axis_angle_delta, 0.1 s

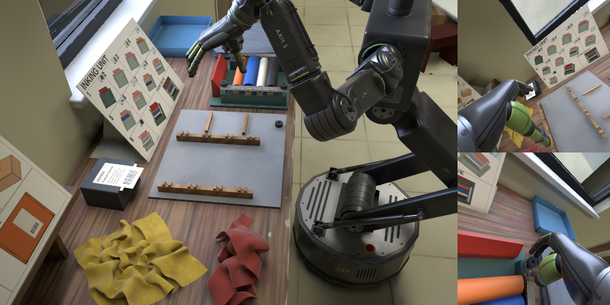R 563 -58 92, 0 -1 -100, 97 -25 1, 32, tips 15 24 124, 23 71 126, 6 71 125, -10 40 61, -22 40 56. L 401 447 329, 1 0 -100, -97 -25 -1, 96, tips 15 12 123, 21 -106 124, 4 -106 125, -13 -107 122, -28 -104 102. Base. Camera 54 1219 829, 29 -68 -67, -93 -36 -5

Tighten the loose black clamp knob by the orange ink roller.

right position: -0.1 0.0 0.0; rotation: 0.01 0.01 1.00 25.5; gripper: 3.1; thumb: 0.0 0.0 0.0; index: 0.0 0.0 0.0; middle: 0.0 0.0 0.0; ring: 0.0 0.0 0.2; little: 0.0 -0.1 0.2
left position: 0.0 0.0 0.0
base: 0.0 0.0 0.0
